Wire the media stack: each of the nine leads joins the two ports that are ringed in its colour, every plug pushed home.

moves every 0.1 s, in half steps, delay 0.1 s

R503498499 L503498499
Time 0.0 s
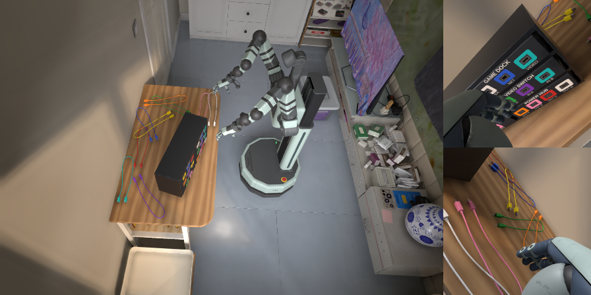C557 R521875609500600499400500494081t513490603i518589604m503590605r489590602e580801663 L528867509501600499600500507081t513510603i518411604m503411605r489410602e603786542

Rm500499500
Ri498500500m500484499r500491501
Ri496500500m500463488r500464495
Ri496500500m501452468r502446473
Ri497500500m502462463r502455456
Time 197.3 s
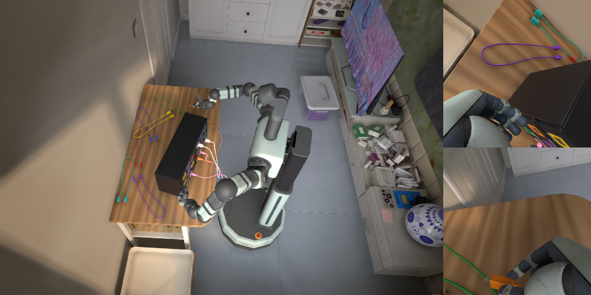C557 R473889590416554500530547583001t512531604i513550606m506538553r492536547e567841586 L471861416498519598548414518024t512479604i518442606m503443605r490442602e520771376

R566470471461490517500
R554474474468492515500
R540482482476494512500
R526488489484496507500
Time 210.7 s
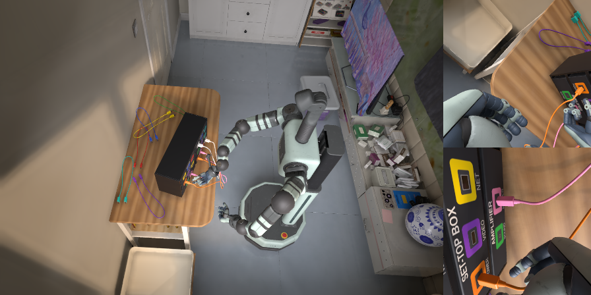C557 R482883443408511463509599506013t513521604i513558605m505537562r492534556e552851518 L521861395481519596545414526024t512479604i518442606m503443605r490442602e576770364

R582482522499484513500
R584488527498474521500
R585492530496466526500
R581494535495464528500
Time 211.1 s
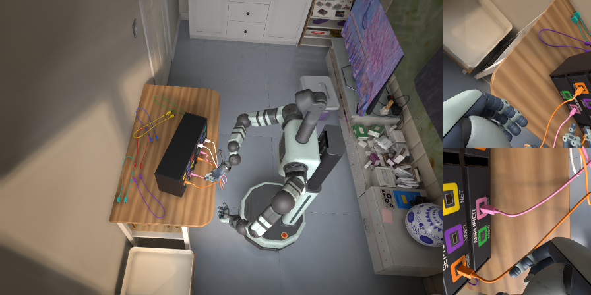C557 R499880447413500450496600506013t513521604i513558605m505537562r492534555e555854532 L521861395481519596545414526024t512479604i518442606m503443605r490442602e576770364

R571492537495466528500e533478595
R562488540493470527500e549504582
R556484548491470533500e554504576
R555476566491470544500
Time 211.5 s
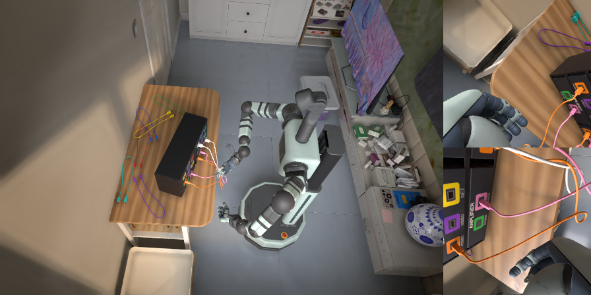C557 R515878455430481431476597498013t513522604i513558605m505537562r492534555e562850553 L521861395481519596545414526024t512479604i518442606m503443605r490442602e576770364

R550462585491476550500
R540456598490482552500
R531452605492486551500
R524450611494492547500
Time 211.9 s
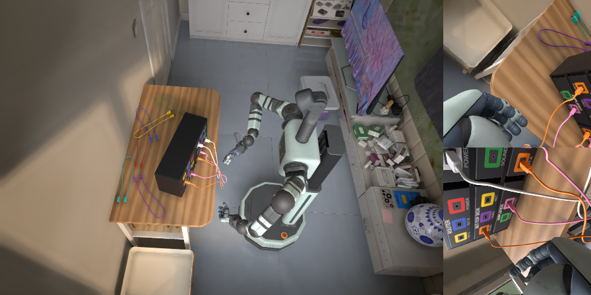C557 R525869473454456423444582487013t513522604i513558605m505537562r492534555e578848571 L521861395481519596545414526024t512479604i518442606m503443605r490442602e576771364

R517452613496496542500
R516456616501500535500
R516462621507502526500
R520470622512504518500
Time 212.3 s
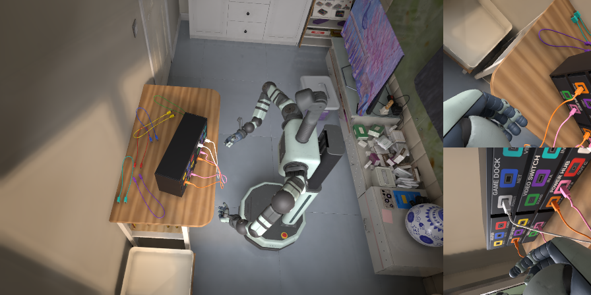C557 R530858502470446422422562487013t513522604i513558605m505537562r492534555e601834587 L521861395481519596545414526024t512479604i518442606m503443605r490442602e576771364

R524482622520504508500
R527492619529502499500
R530502612536500491500
R533510606545498486500e603450490 Le500500500
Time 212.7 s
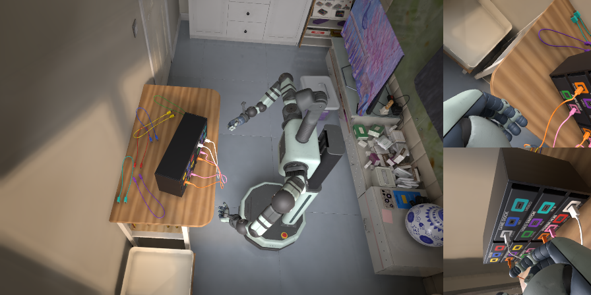C557 R535856524470459414421562498013t513522604i513558605m505537562r492534555e619824590 L521861395481519596545414526024t512479604i518442606m503443605r490442602e576771364

R533516595550496483500e577458486
R533520584554492485500e554464485
R530520575555488488500
R529524568554486489500
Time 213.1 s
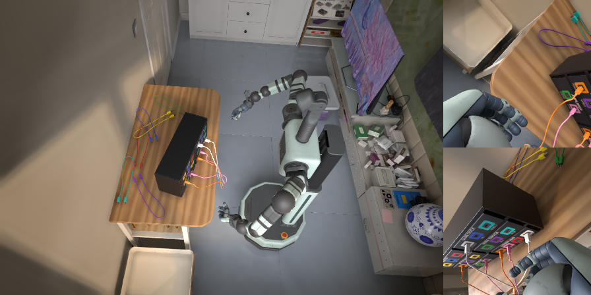C557 R543862546472503404429566523013t513522604i513558605m505537562r492534555e639813587 L521861395481519596545414526024t512479604i518442606m503443605r490442602e576771364

R525522555550486494500
R522520548545486496500
R516516535535490499500
R513510522524492499500
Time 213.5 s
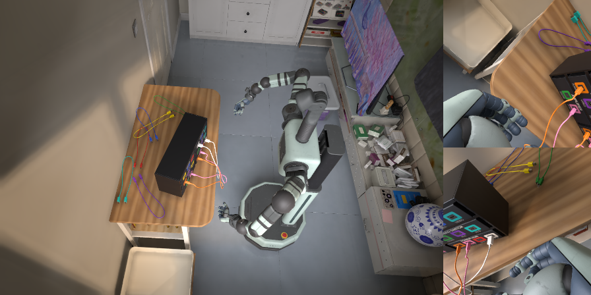C557 R547867557480532407428559536013t513522604i513558605m505537562r492534555e641810586 L521861395481519596545414526024t512479604i518442606m503443605r490442602e576771364

R509504510513496499500
hold
hold
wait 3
R501498498
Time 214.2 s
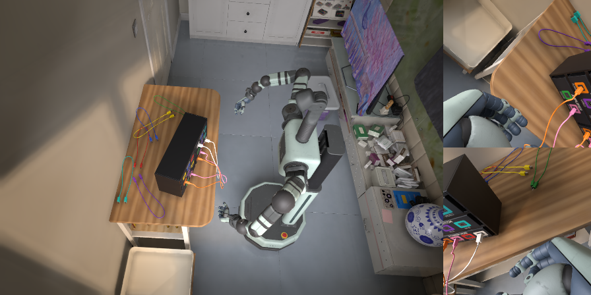C557 R548868559483540410427557539013t513522604i513558605m505537562r492534555e641809586 L521861396481519596545414526024t512479604i518442606m503443605r490442602e576771364

hold
R501498498
hold
R501500498
B500499501
B502494505
B504485512
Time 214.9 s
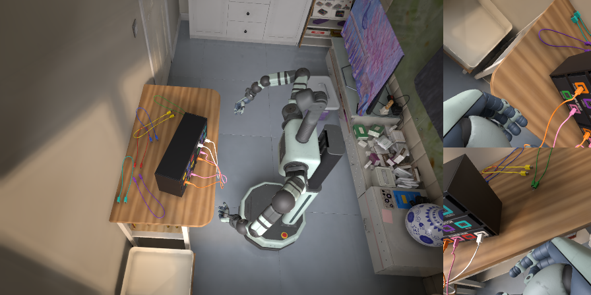C557 R547868558483540410427556539013t513522604i513558605m505537562r492534555e640809587 L522861395480519596544414526024t512479604i518442606m503443605r490442602e576771365

B507474521
B510464529
B513456535
B515450541
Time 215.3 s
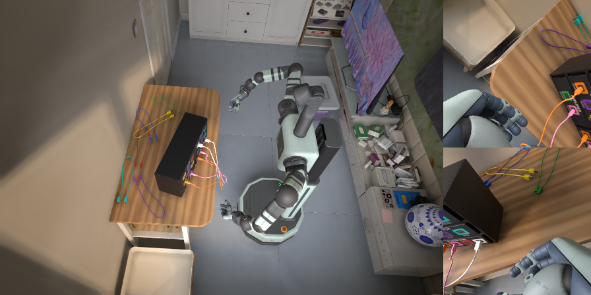C557 R537868566490540409424556533013t513522604i513558605m505537562r492534555e626809602 L524861402472519594542414530024t512479604i518442606m503443605r490442602e581771376

B517444546
B518440549
B519438551
B519438551
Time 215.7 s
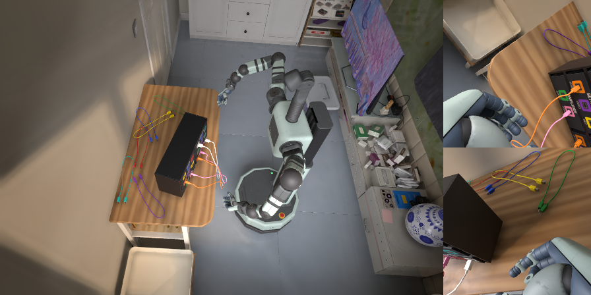C557 R519868576502540408421556523013t513522604i513558605m505537562r492534555e607809621 L528861411461519590538414535024t512479604i518442606m503443605r490442602e587771390

B519438551
B517442548
B516446545
B514452539
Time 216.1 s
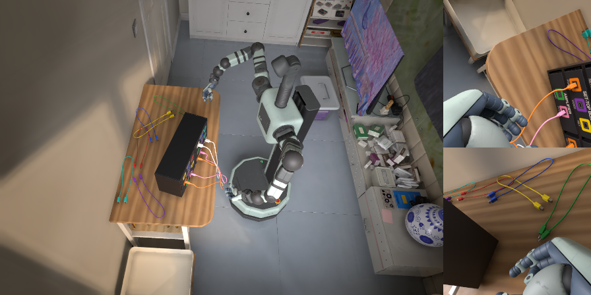C557 R496869585516540410418557510013t513522604i513558605m505537562r492534555e576809642 L530861424447520583532414541024t512479604i518442606m503443605r490442602e592771411

B512459534
B509468526
B507478519
B504487511
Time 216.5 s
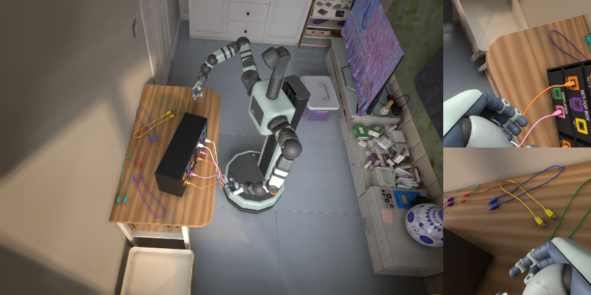C557 R480869589525540412418557502013t513522604i513558605m505537562r492534555e551809655 L530861432439520577528414544024t512479604i518442606m503443605r490442602e593771428

hold
hold
hold
hold
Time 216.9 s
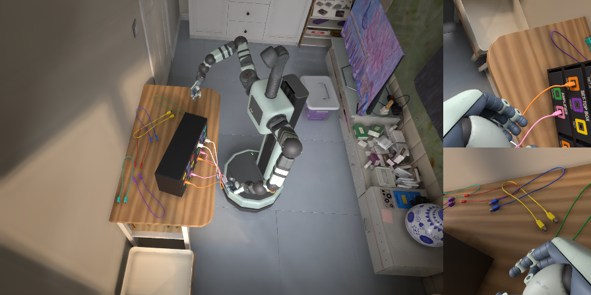C557 R480868588526540412417556502013t513522604i513558605m505537562r492534555e550809656 L531861431439519577528414544024t512479604i518442606m503443605r490442602e593771429

hold
hold
hold
hold
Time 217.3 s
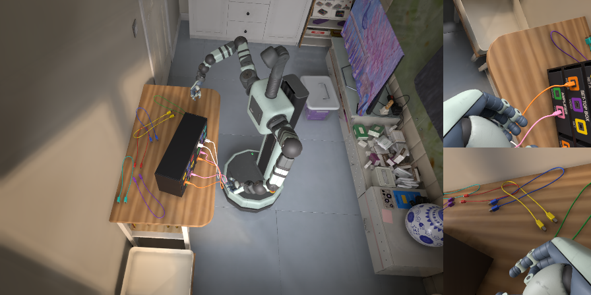C557 R479868589526540412418557502013t513522604i513558605m505537562r492534555e549809656 L530861432439519577528414544024t512479604i518442606m503443605r490442602e593771429

R497504501500496504500
R490512503501490509500
R483522506500482515500
R473532508500476522500
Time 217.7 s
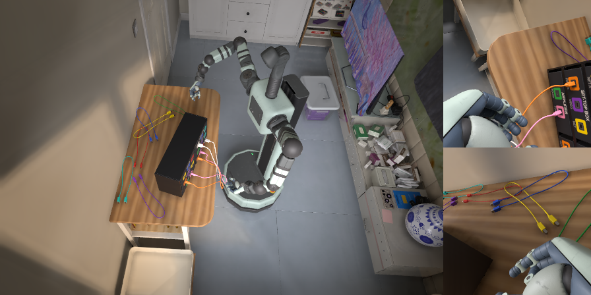C557 R478870589528541413415553497013t513522604i513558605m505537562r492534555e548810656 L530861432439519577528414544024t512479604i518442606m503443605r490442602e593771429

R466538510500468528500
R462542513499464534500
R461546512501462535500
R461548512501462535500
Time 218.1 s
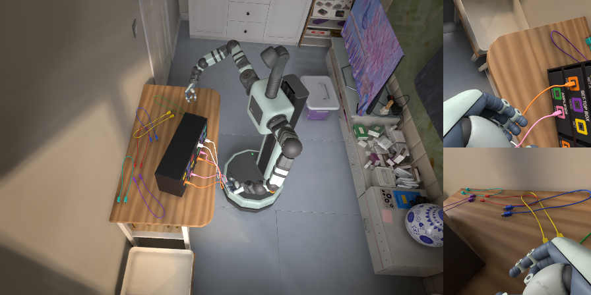C557 R469881592540550423409530472013t513522604i513558605m505537562r492534555e534817652 L530861432439519577528414544024t512479604i518442606m503443605r490442602e593771429

R461552510499462534500
R461558510499462534500
R466558510501468530500
R472554510502472527500
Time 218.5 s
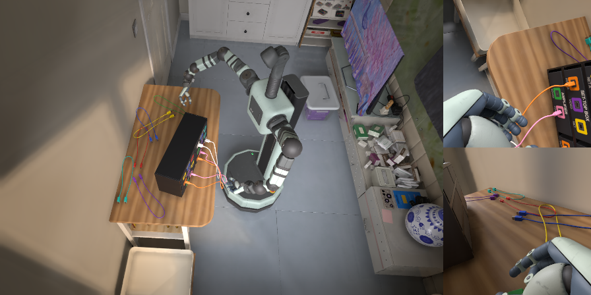C557 R460894595546560435415508448013t513522604i513558605m505537562r492534555e520827645 L530861432439519577528414544024t512479604i518442606m503443605r490442602e593771429

R482542508501480520500
R488528504501488513500
R495514502501494507500
hold
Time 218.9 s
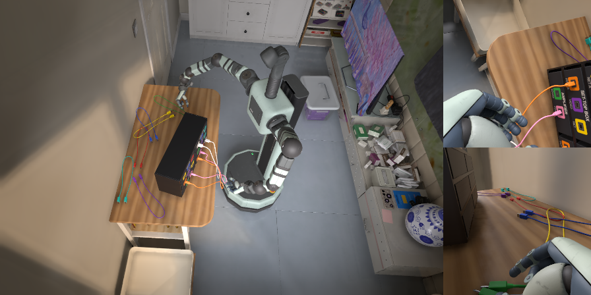C557 R457901596546566440421500439013t513522604i513558605m505537562r492534555e514831639 L530861432439519577528414544024t512479604i518442606m503443605r490442602e593771429

R503498499
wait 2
R506508496500498500500
R507520492500496500500
R508532490500496500500
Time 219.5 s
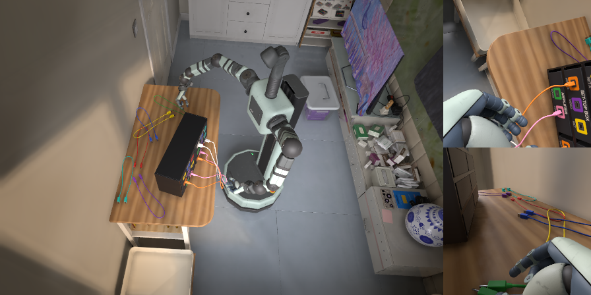C557 R457901596546566441421500438013t513522604i513558605m505537562r492534555e514832639 L530861432439519577528414544024t512479604i518442606m503443605r490442602e593771429

R507538492500496500500
R507532494
R504522495500498500500
R504512495
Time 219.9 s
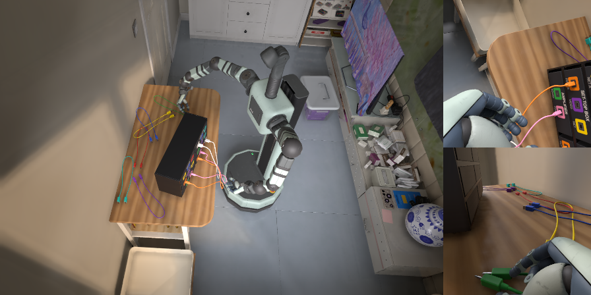C557 R459909594548566442423500436013t513522604i513558605m505537562r492534555e512836636 L530861432439519577528414544024t512479604i518442606m503443605r490442602e593771429

R509504493
R510500491
R511498489
R511500489
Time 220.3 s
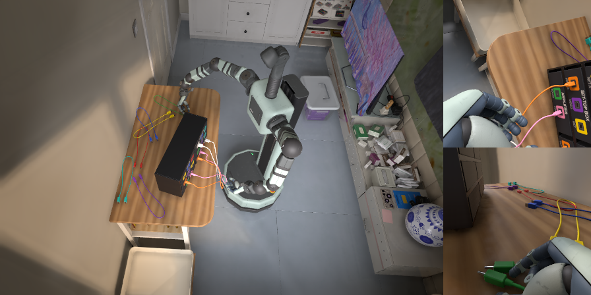C557 R460911593549566442424500436013t513522604i513558605m505537562r492534555e512837636 L530861432439519577528414544024t512479604i518442606m503443605r490442602e593771429

R507502492
R506502496
R503502497
hold
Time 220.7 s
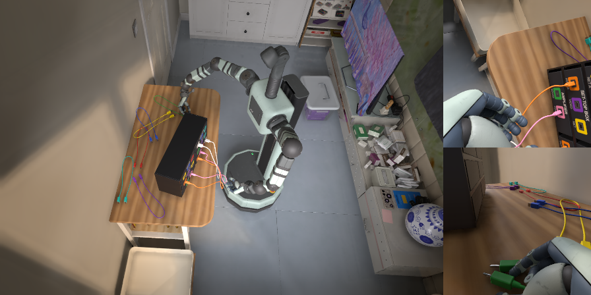C557 R461911591549566442424500436013t513522604i513558605m505537562r492534555e513837636 L530861432439519577528414544024t512479604i518442606m503443605r490442602e593771429

hold
hold
R501500498t500503500i500497500
R500500496t500505500i500496500
R500500496i500496500
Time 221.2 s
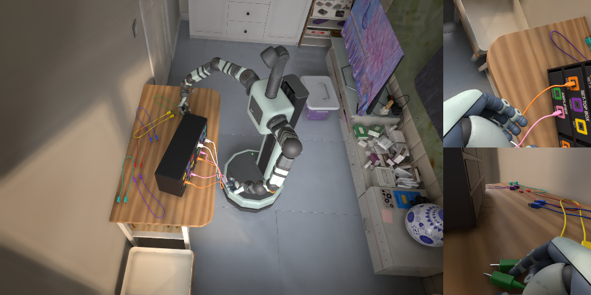C557 R461911591549566442424500436011t513522604i513556605m505537562r492534555e512837636 L530861432439519577528414544024t512479604i518442606m503443605r490442602e593771429

R500500496500502500500t499504500i500495500
Rt499504500i500495500
Rt499504500i500496500
R502500501t499505500i500495500
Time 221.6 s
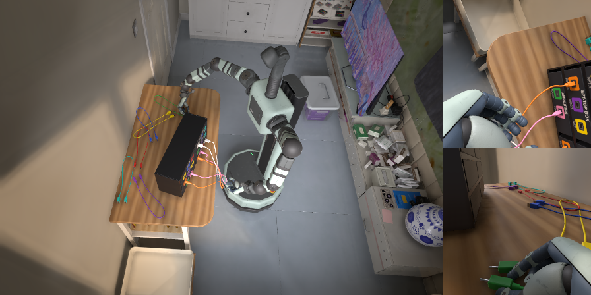C557 R460911590548566442423500436004t513527605i513551606m505537562r492534555e512837636 L530861432439519577528414544024t512479604i518442606m503443605r490442602e593771429

Rt499501500i500498500
Rt500508498i501492498m500500499r500500499
Rt500514495i502486495m500500497r500500497
R502498501t501518493i503483493
R502494501t501517494m500500497
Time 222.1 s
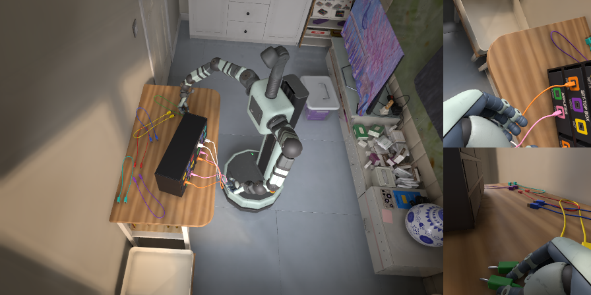C557 R460911590548566442423500436001t513530605i513549606m505537560r492534553e512837636 L530861432439519577528414544024t512479604i518442606m503443605r490442602e593771429

R502482501t501514496i503486495m500500497r500500498
R503470499t500509497i501490497r500500498
R503460499t500508498i501492498m500500497r500500498
R503456499r500500498
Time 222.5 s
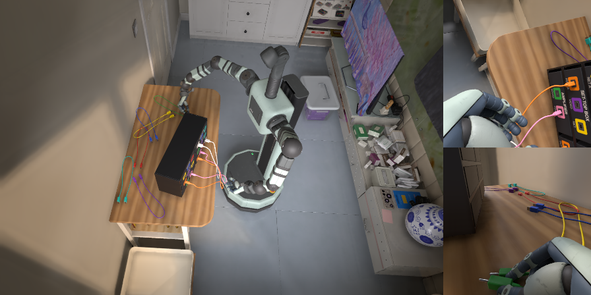C557 R460907590548566442423500436001t513529605i513549606m505537557r492534551e513835638 L530861432439519577528414544024t512479604i518442606m503443605r490442602e593771429

R502462501m500500498r500500498
R502472501m500500498r500501498
hold
hold
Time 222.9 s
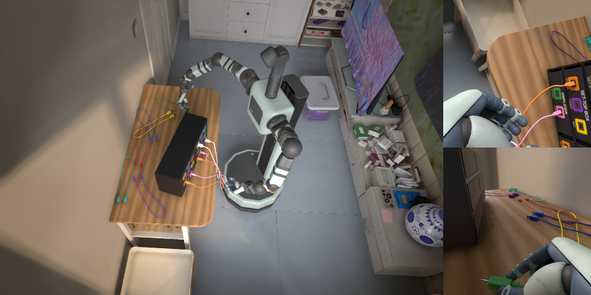C557 R460900590548566442423500436002t513529605i513549606m505537555r492535549e515830640 L530861432439519577528414544024t512479604i518442606m503443605r490442602e593771429

hold
hold
R505494498501504496500
R508490497505510493500
R511486494506518490500
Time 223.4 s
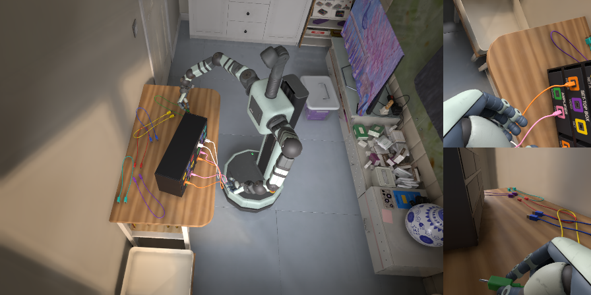C557 R461900590548565441422502438002t513529605i513549606m505537554r492535549e515830641 L530861432439519577528414544024t512479604i518442606m503443605r490442602e593771429

R515482489509526484500
R520478487509534478500
R523474486509538473500
R523474486509540473500t501509497i502490496
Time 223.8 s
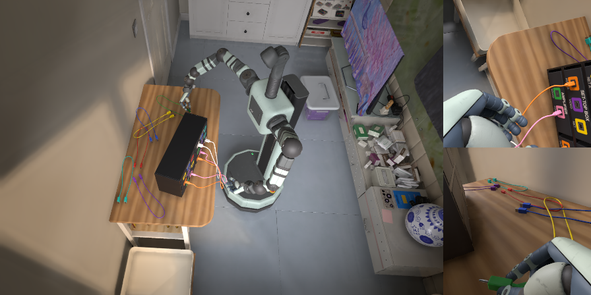C557 R464896587544563435412517457002t513529605i513549606m505537554r492535549e522826646 L530861432439519577528414544024t512479604i518442606m503443605r490442602e593771429

R521474485507540473500i502491497
R523474486504540469500
R523474486501540470500i501492497
R523474486499540471500
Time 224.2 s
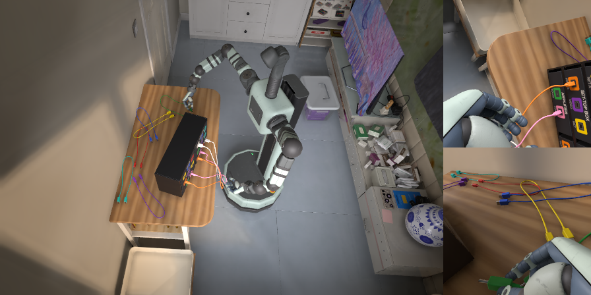C557 R468890584536556426409539485002t513529605i514549606m505537554r492535549e529820650 L530861432439519577528414544024t512479604i518442606m503443605r490442602e593771429

R525474486497538471500e520480508 Le498502499
R525474486495538470500
R526478484494538472500
R521478485493536475500
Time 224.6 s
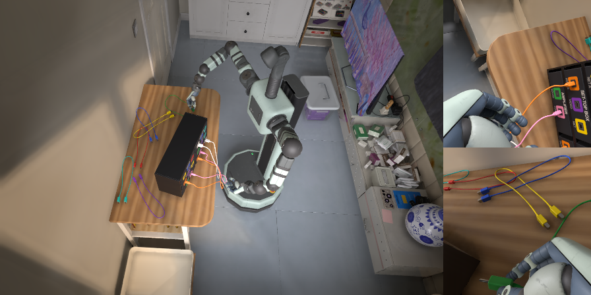C557 R473885580524548415419558509002t513529605i513549606m505537554r492535549e535816653 L530861432439519577528414544024t512479604i518442606m503443605r490442602e593771429

R520480489492530477500
R514486493493520484500
R509490495495514491500
hold
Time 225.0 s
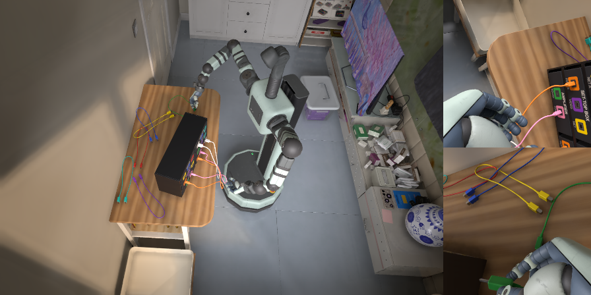C557 R476881578512540409432570521002t513529605i513549606m505537554r492535549e539814654 L530861432439519577528414544024t512479604i518442606m503443605r490442602e593771429

hold
hold
R504498501501500498500
B499501499
B496506495
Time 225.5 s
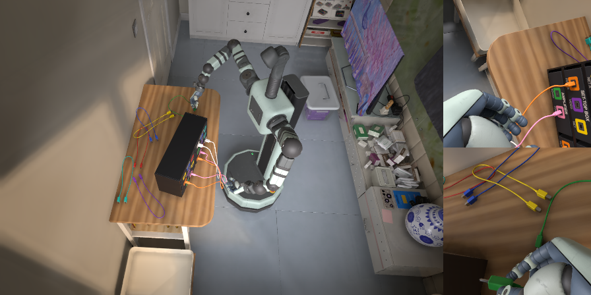C557 R476881578512540409433570522002t513529605i513549606m505537554r492535549e539814654 L530861432439519577528414544024t512479604i518442606m503443605r490442602e593771429

B489514487
B481525478
R509494495 B473534470
B468542464
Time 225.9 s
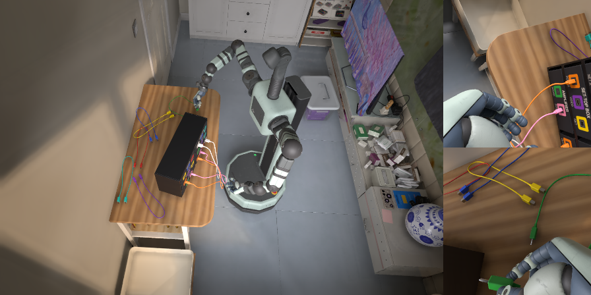C557 R486881579508539408434571525002t513529605i513549606m505537554r492535549e557814651 L533861431443520580530414542024t512479604i518442606m503443605r490442602e597771423

B465547459
B463550456
B463551456
B465548459
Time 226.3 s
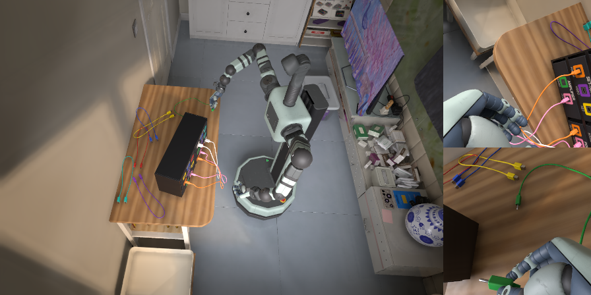C557 R514881578496540408437571533001t513529605i513549606m505537554r492535549e593814641 L542861425453519586535414538024t512479604i518442606m503443605r490442602e604771409

B468543463
B473535469
B480527476
B488516485
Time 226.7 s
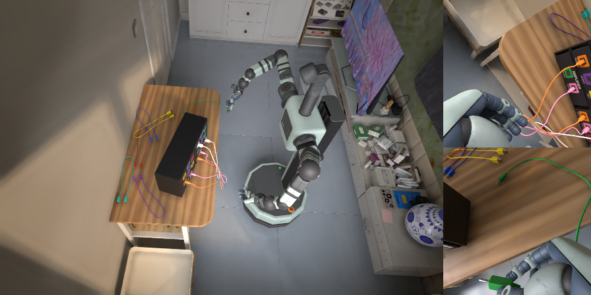C557 R536880575487540409441570539001t513529605i513549606m505537554r492535549e616814632 L549861420462519590539414534024t512479604i518442606m503443605r490442602e608771401

B495506493
hold
hold
hold
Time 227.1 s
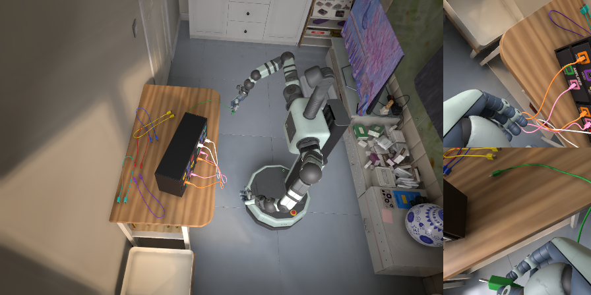C557 R541881574484540410442571541001t513529605i513549606m505537554r492535549e623814629 L549861419464519591539414533024t512479604i518442606m503443605r490442602e608771398

hold
hold
hold
hold
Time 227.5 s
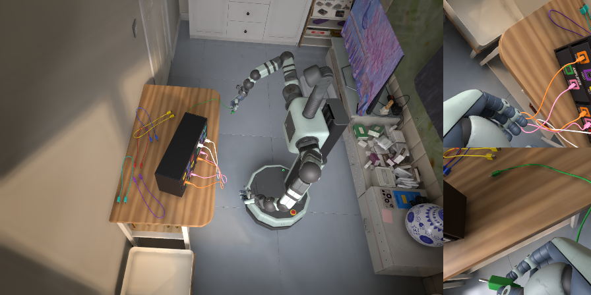C557 R541881575485540410442571541001t513529605i513549606m505537554r492535549e623814629 L549861419464519591539414533024t512479604i518442606m503443605r490442602e608771398

hold
R502498490497504497500
R501498477495510491500
R499500459493518484500
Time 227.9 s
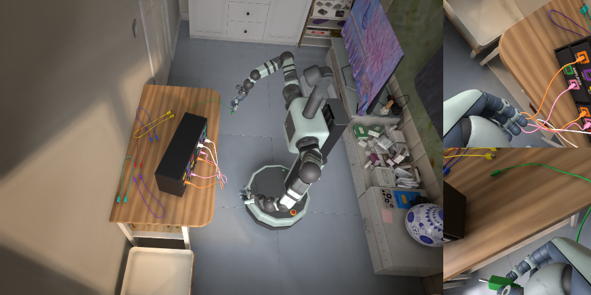C557 R541881574484539409444572541001t513529605i513549606m505537554r492535549e623814629 L549861419464519591539414533024t512479604i518442606m503443605r490442602e608771398

R500500442489526478500
R498500426484532474500
R495500416481538473500
R493500411479540472500
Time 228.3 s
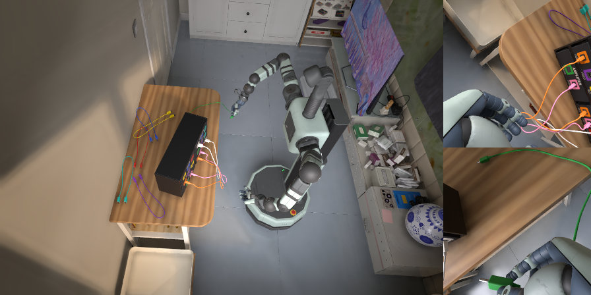C557 R540881562473535410463582543001t513529605i513549606m505537554r492535549e616818629 L549861419464519591539414533024t512479604i518442606m503443605r490442602e608771398

R491500410476540473500
R487502409475542477500
R483504409475544481500
R476504410476542484500e408550450
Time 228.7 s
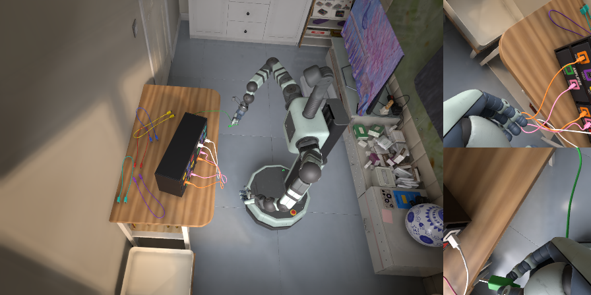C557 R537881542452526416492594534001t513529605i513549606m505537554r492535549e600825625 L549861419464519591539414533024t512479604i518442606m503443605r490442602e608771398

R468504407477542487500
R461506411480540490500
R453506414483538493500
R448508421487536495500
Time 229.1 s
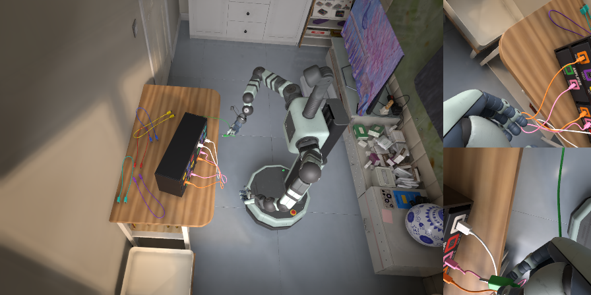C557 R529882523431519430510598517001t513529605i513549606m505537554r492535549e579835612 L549861419464519591539414533024t512479604i518442606m503443605r490442602e608771398

R442506425490532498500i502491497e429530402
R438508430496528500500
R436510433497526501500
R440506441499522502500t501511497i501489497r500501499
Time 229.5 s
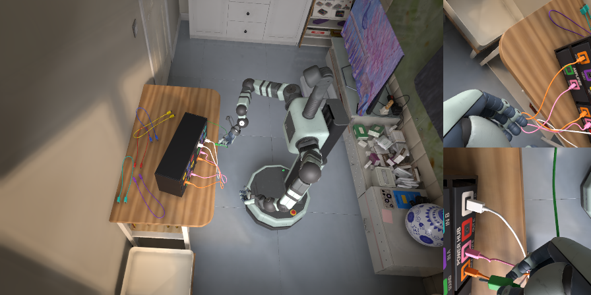C557 R515884506416516448515599507001t513529605i514549606m505537554r492535549e563841591 L549861419464519591539414533024t512479604i518442606m503443605r490442602e609771398

R446504452500518500500t501512496i501488496m500501499
R457504463500516500500t501510497i501489496
R469502475502512501500t500508498i501491497
R479500483502506501500
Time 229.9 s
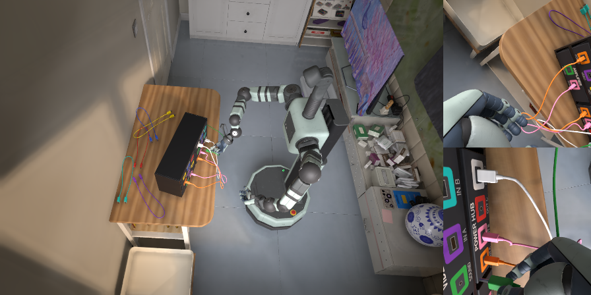C557 R503885495409516461515599504002t513529605i513549606m505538554r492536548e556842574 L549861419464519591539414533024t512479604i518442606m503443605r490442602e609771398

R489500491499504502500m500499501
R496500499
R502498501500500500500
R502498501
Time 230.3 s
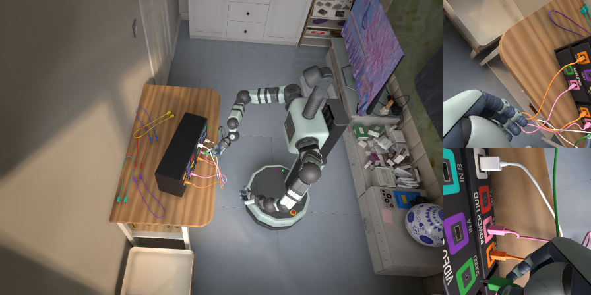C557 R499886493408515464515599504002t512529605i513549606m505537554r492536548e555842569 L549861419464519591539414533024t512479604i518442606m503443605r490442602e609771398

hold
hold
hold
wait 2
R502498505
